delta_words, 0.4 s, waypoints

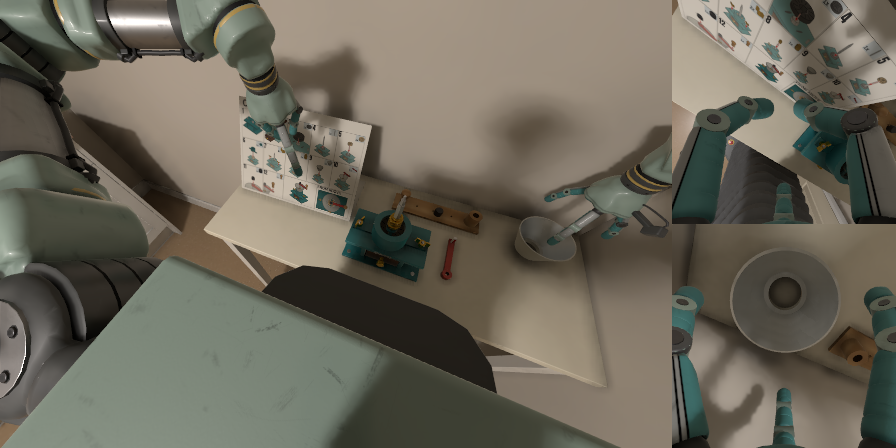R 596 486 302, 0 100 1, -92 0 40, 142, tips 0 -82 147, 71 41 147, -71 41 147. L -117 338 456, 6 95 31, 65 -28 70, 78, tips 0 19 146, 17 -10 147, -90 -52 134. Base. Camera 638, 0 85 53, 100 0 0

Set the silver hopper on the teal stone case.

R left 1 down 74 near 2 cw 1 close 1t500500500i500500500m500500500 L right 0 open 1t500500500i500500500m500500500 B500500500
